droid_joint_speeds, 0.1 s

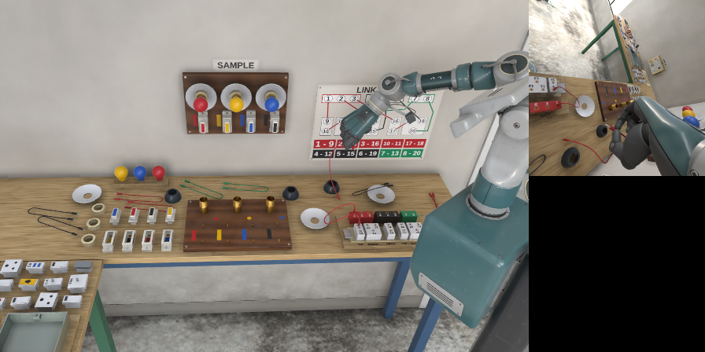R joints -45 131 28 94 -19 45 79, 558 -211 1090, 30 1 -95, -6 100 0, 0, tips 18 39 107, 19 53 108, 7 45 63, -10 43 56, -22 42 50. Torso joints 753. Base. Camera -174 769 1916, 59 -51 -63, -63 -77 3

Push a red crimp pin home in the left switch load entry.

[-0.53, 0.07, 0.23, 0.27, -0.02, -0.80, -0.46, 1.00, 0.000, 0.000, 0.000, 0.000, 0.000, 0.000, 0.000, 0.000, 0.000, 0.000, 0.000, 0.000, 0.000, 0.000, 0.000, 0.000, 0.000, 0.000, 0.00]
